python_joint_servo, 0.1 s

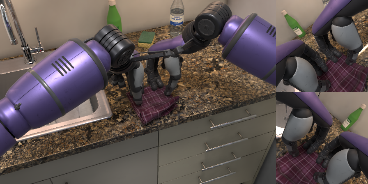R joints 50 11 -44 81 37 -75 19, 860 -24 29, -11 9 -99, 89 45 -6, 29, tips 26 54 218, 41 110 219, 11 108 218, -17 71 115, -37 68 105. L joints 60 24 -67 91 37 -73 57, 843 76 29, -7 -12 -99, -99 10 6, 29, tips 26 -54 217, 41 -110 220, 11 -109 218, -17 -70 116, -37 -68 104. Torso joints 589. Camera 113 202 713, 73 -13 -67, -21 -98 -4
right.servo_j([0.867, 0.198, -0.776, 1.405, 0.651, -1.309, 0.331])
right.gripper.move(0.029)
right.move_thumb(0.026, 0.054, 0.218)
right.move_index(0.041, 0.110, 0.219)
right.move_middle(0.011, 0.108, 0.218)
right.move_ring(-0.017, 0.071, 0.115)
right.move_little(-0.037, 0.068, 0.105)
left.servo_j([1.039, 0.421, -1.162, 1.587, 0.652, -1.274, 1.002])
left.gripper.move(0.029)
left.move_thumb(0.026, -0.054, 0.217)
left.move_index(0.041, -0.110, 0.220)
left.move_middle(0.011, -0.109, 0.218)
left.move_ring(-0.017, -0.070, 0.116)
left.move_little(-0.037, -0.068, 0.104)
torso.move(0.589)

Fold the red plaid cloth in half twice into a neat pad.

right.servo_j([0.865, 0.197, -0.776, 1.402, 0.653, -1.311, 0.331])
right.gripper.move(0.030)
right.move_middle(0.011, 0.111, 0.220)
right.move_little(-0.037, 0.068, 0.104)
left.servo_j([1.036, 0.422, -1.162, 1.587, 0.657, -1.276, 1.002])
left.gripper.move(0.030)
left.move_thumb(0.026, -0.053, 0.218)
left.move_index(0.042, -0.110, 0.219)
left.move_middle(0.012, -0.110, 0.219)
left.move_ring(-0.017, -0.070, 0.115)
left.move_little(-0.037, -0.069, 0.103)
